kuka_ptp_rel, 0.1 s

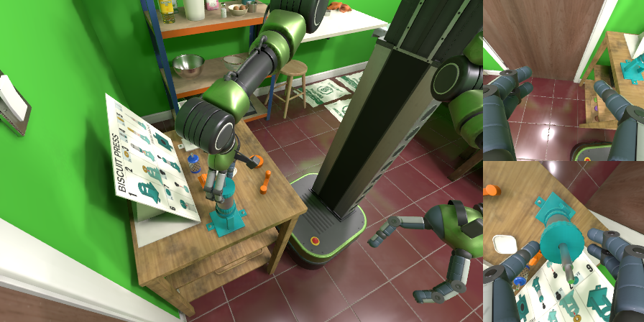R joints -24 44 35 -8 -110 -14, 607 7 195, 10 7 -99, 79 61 12, 63, tips 0 -41 145, 12 39 147, -12 40 147. L joints 51 -14 105 64 -102 19, 437 355 242, 81 -9 -57, -11 -99 0, 82, tips 0 50 146, 12 -49 147, -12 -49 147. Torso joints 817. Base. Camera 743 302 662, -36 -55 -76, -85 53 1

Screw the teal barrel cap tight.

R: PTP_REL {A1 -0.61, A2 -1.73, A3 3.10, A4 -4.69, A5 3.21, A6 -11.40}
R: GRIP(63.5)
L: GRIP(82.5)
